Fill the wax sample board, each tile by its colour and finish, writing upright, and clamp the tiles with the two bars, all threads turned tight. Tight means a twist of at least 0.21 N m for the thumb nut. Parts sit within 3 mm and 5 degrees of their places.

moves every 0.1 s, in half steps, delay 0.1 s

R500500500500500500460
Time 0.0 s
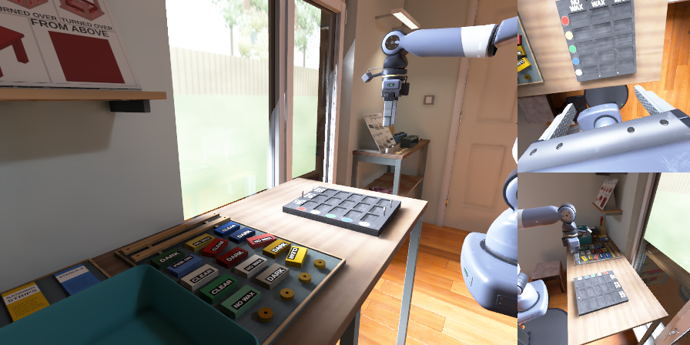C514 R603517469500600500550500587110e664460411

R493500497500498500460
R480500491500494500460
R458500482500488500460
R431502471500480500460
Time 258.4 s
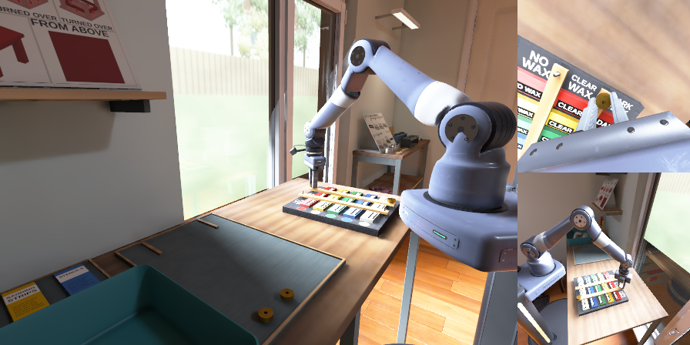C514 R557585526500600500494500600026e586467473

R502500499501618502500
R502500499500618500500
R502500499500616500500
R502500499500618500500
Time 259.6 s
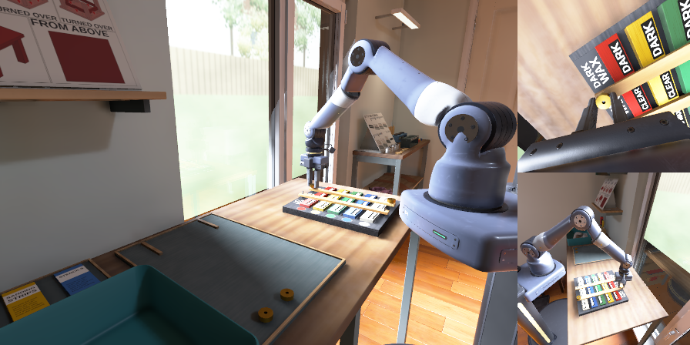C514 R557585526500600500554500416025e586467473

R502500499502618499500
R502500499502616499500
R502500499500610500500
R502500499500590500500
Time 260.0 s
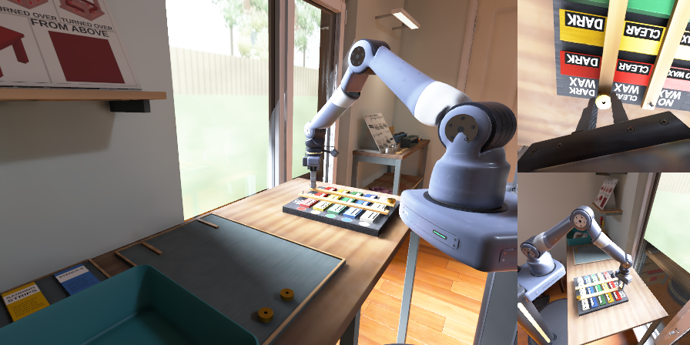C514 R557585526500600500468500405025e586467473

R502500499500564500510
R502500499500536500508
hold
R499498498500502500500
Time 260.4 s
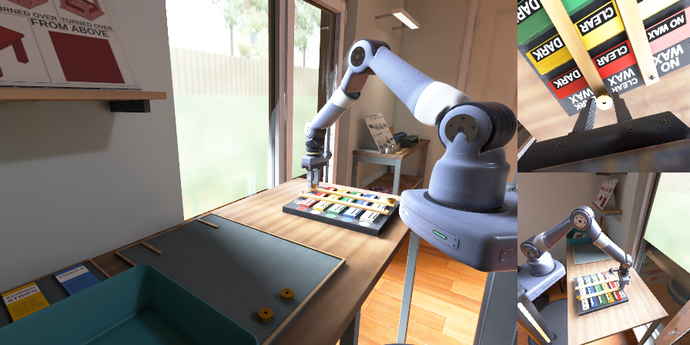C514 R557585526499600500426499433034e586467473

hold
hold
hold
R499498498502450499500
R499498498502402499500
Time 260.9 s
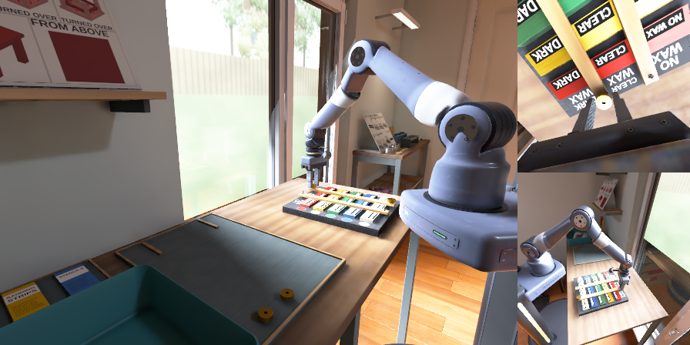C514 R557585526500600500429500430033e586467473

R501498497500386500500
R502498499498384501500
R502498499500382500500
R502498499500382500500
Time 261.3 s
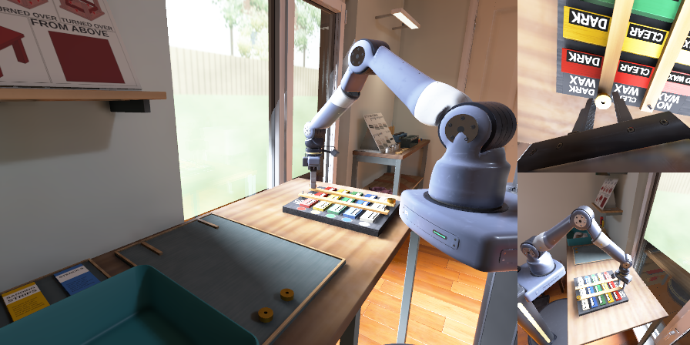C514 R556585526500600500495500400033e586467473

R501498497500386500500
R500500500500384500500
R500498500500382500500
R502498499500382500500
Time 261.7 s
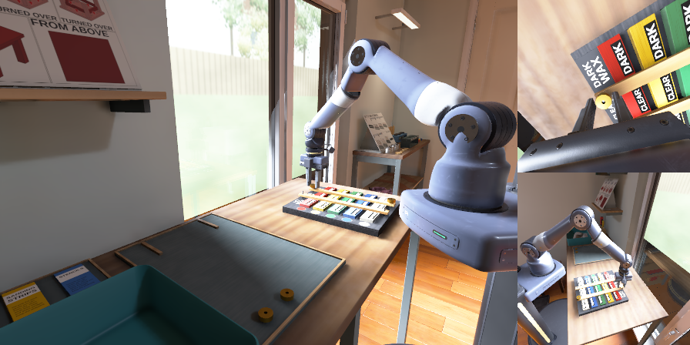C514 R556585526500600500574500433033e586467473

R501498497500384500500
R501500497500384500500
R501498497500382500500
R502498499500382500500
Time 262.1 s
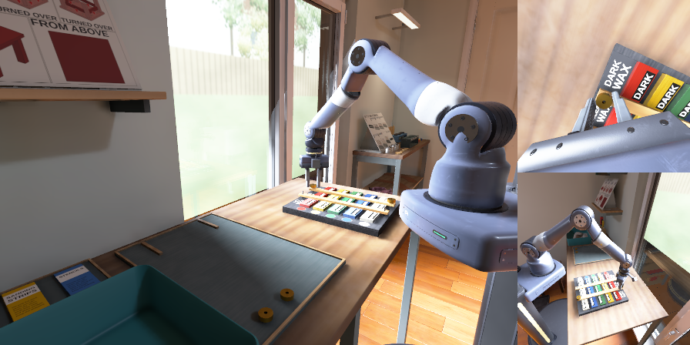C514 R556585526500600500599500514033e586467473

R500498500500384500500
R500500500500384500500
R501500497500382500500
R501498497500384500500
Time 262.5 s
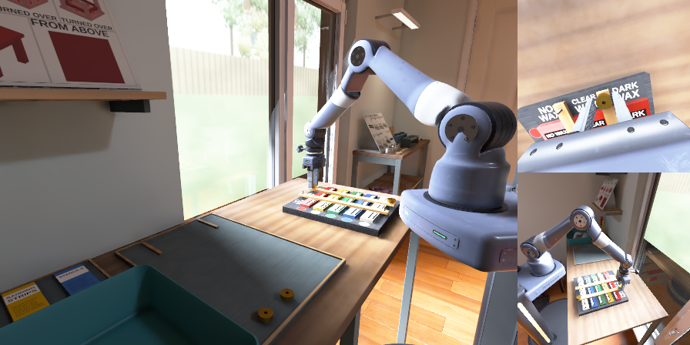C514 R556585526499600500543500591033e586467473

R502498499502384499500
R500498500502382499500
R501498497500384500500
R501500497500386500500
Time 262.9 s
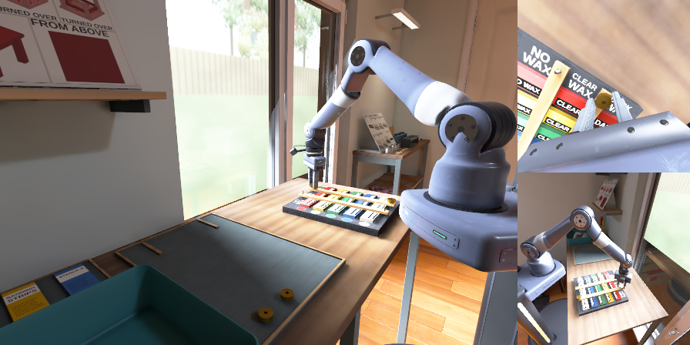C514 R556585526500600500466500594033e586467473

R502500499500386500500
R500498500500388500500
R500498500500406500500
R502498499500436500482
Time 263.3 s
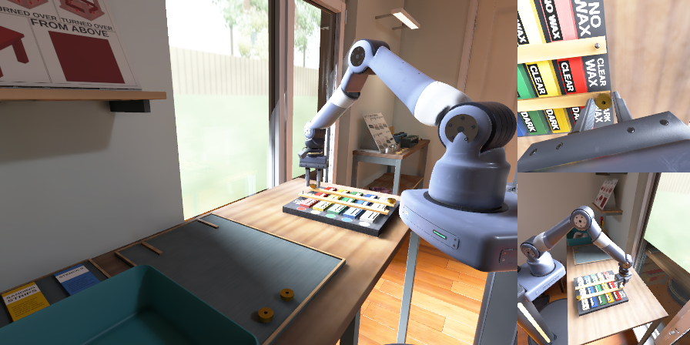C514 R556585526500600500407500536033e586467473

R501498497500464500500
hold
hold
hold
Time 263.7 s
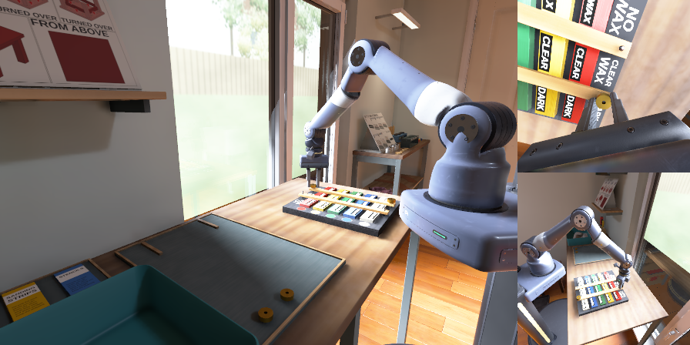C514 R557585526500600500400500505026e586467473

hold
R500500500501550502500
R500500500501598502500
R500500500500616500500
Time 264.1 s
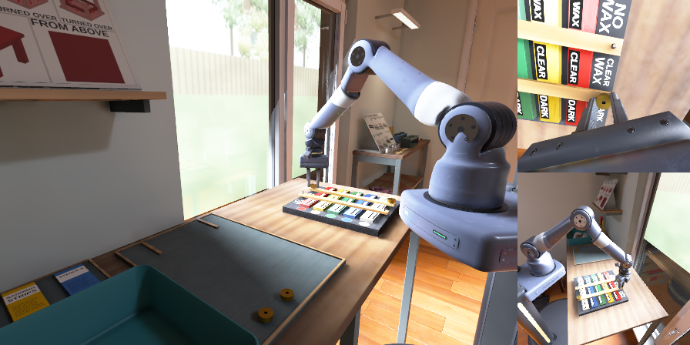C514 R557585526500600500405500530025e586467473

R500500500500616500500
R502500499500616500500
R502500499500616500500
R502500499500616500500
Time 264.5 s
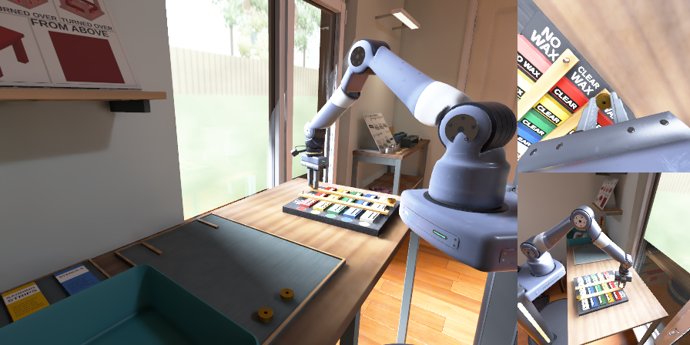C514 R556585526499600500462500593025e586467473

R502500499500616500500
R502500499500616500500
R501500497500618500500
R501500497500618500500
